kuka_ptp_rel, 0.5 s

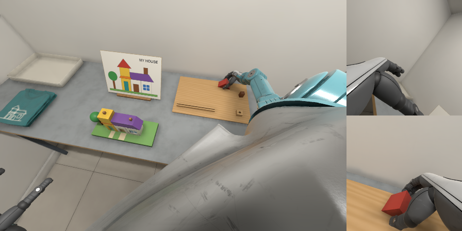R joints 7 41 33 48 61 -39 -1, 385 -690 31, 39 26 -88, 56 -83 0, 62, tips 15 8 124, 21 85 125, 4 85 125. L joints -36 26 1 131 46 12 52, 366 232 277, 69 -73 -1, -71 -66 -25, 96, tips 15 12 123, 21 -106 124, 4 -106 125. Torso joints 380. Base. Head -38 58. Camera 99 -42 642, 42 -33 -85, -62 -79 0

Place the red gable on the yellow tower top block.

R: PTP_REL {A1 -0.04, A2 -0.01, A3 0.02, A4 0.06, A5 -0.01, A6 -0.01, A7 0.03}
R: GRIP(43.0)
R: SET_thumb({thumb_x 0.1, thumb_y 6.6, thumb_z 0.0})
R: SET_index({index_x 0.0, index_y -8.5, index_z 0.0})
R: SET_middle({middle_x 0.0, middle_y -8.5, middle_z 0.0})
